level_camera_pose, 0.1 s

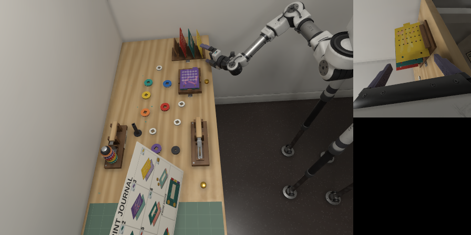R 57 931 1047, -63 17 76, 25 97 -1, 110. Base. Camera 1008, -10 83 55, 99 12 0
R514733512437517576525597499110 B500500500

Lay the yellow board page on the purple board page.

hold
